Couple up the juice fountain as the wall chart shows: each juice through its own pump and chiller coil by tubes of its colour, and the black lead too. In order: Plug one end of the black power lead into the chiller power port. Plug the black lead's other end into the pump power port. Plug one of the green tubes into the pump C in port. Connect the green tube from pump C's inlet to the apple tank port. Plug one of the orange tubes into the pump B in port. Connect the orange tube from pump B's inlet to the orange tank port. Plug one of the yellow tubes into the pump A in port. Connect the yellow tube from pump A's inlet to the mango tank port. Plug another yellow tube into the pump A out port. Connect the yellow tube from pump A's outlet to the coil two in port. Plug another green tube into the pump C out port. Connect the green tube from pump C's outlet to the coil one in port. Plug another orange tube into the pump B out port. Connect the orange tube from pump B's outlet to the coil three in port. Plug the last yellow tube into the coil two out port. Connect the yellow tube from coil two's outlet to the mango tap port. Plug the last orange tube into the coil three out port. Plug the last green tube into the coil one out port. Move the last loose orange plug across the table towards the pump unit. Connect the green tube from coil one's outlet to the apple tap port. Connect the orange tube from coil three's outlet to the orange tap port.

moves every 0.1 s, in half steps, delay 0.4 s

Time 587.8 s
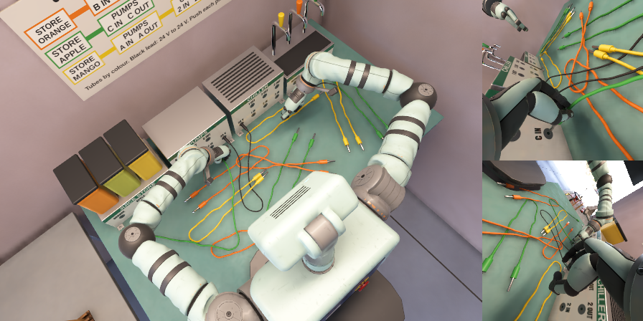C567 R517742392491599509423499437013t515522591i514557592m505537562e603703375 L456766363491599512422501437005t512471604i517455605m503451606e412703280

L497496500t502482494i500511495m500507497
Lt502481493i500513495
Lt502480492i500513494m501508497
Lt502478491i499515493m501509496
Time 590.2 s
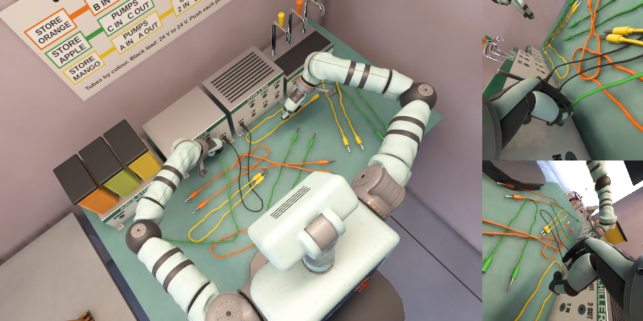C567 R517742391491599509423499437013t515522591i514557592m505537562e603703375 L450766370491599512424501435005t514469604i518454605m503450605e414706283

L491468474500496500500t500500501
L475468455498490499500i500501500m500501500e470466462
L456482440500484497500t500498500i500501500e461468444
L438496430500482497500
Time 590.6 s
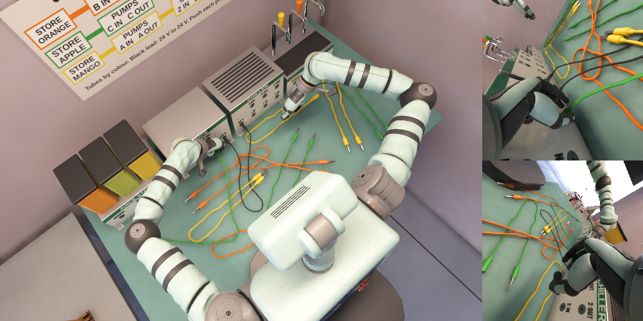C567 R517742392491599508423499437013t515522591i514557592m505537562e603703375 L449764370491599512424501435022t513478604i518444605m503444605e414706283

L432504425498480499500
L431506424497480497500
L431506424497480497500
L432506425498480499500
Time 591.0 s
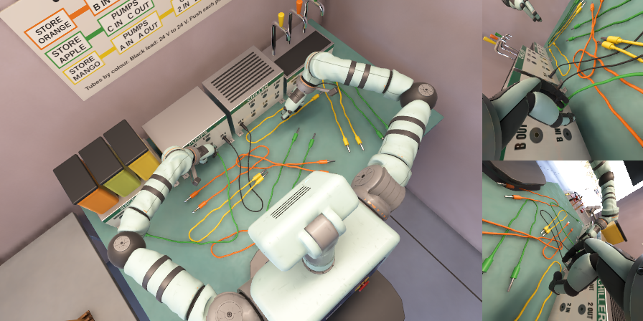C567 R517742391491599508423499437013t515522591i514557592m505537562e603703375 L442760360490599512430502428020t513477605i518445605m503445605e407699274

L432506425498480499500e485484425
L432504425497480497500
L432504425497480497500
L432506425498480499500
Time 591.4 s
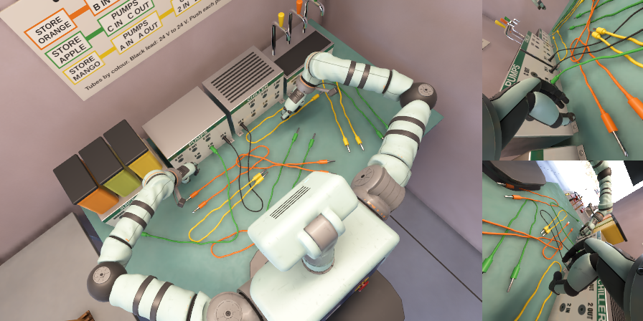C567 R517742391491599508423499437013t515522591i514557592m505537562e603703375 L427761343490599510442502418019t513477604i518445605m503445605e399697256

L432504425498480499500
L434504427498480499500
L432504428498480499500
L432504428498480499500
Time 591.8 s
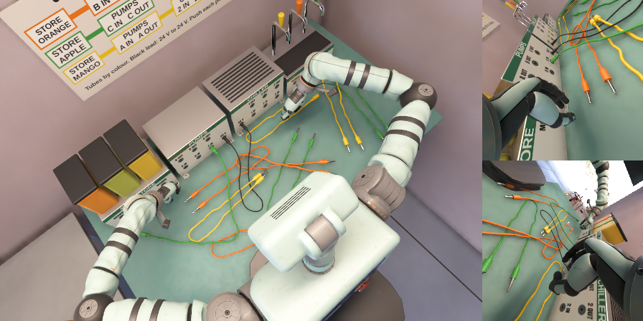C567 R517742391491599508423499437013t515522591i514557592m505537562e603703375 L411763327490599507456502410019t513477604i518445605m503445605e397694238

L439504433498482499500
L449504442498486499500
L465506461498490499500
L480506478499494502500
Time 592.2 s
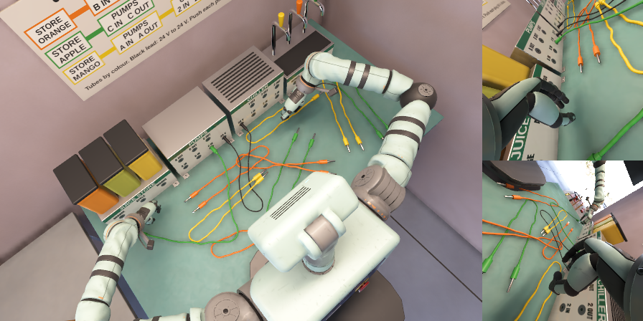C567 R517742391491599509423499437013t515522591i514557592m505537562e603703375 L398764312490599505469502405019t513477604i518445605m503445605e398692222

L492502491
L498498496500498500500
hold
hold
